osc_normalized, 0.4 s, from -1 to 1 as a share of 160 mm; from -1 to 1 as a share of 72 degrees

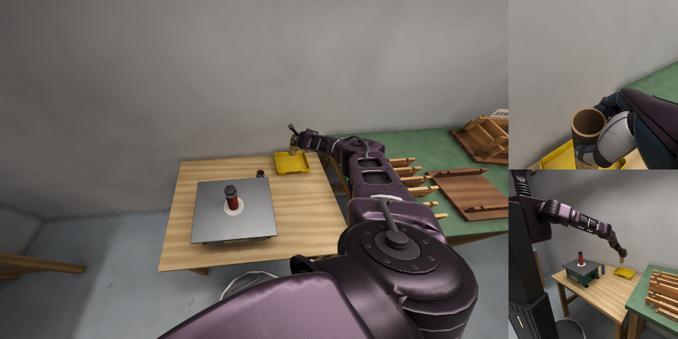R 603 -488 253, 56 13 -82, 23 -97 0, 37, tips 13 16 104, 18 65 105, 3 65 105, -11 59 102, -23 61 92. Base. Head -25 53. Camera 118 -35 852, 54 -25 -80, -42 -91 0

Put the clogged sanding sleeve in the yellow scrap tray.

[0.000, -0.002, -0.231, 0.000, 0.000, 0.000, 0.45, 0.000, 0.000, 0.000, 0.000, 0.000, 0.000, 0.000, 0.000, 0.000, 0.000, 0.000, 0.000, 0.000, 0.000, 0.000, 0.000, 0.000, 0.000, 0.000, 0.000]
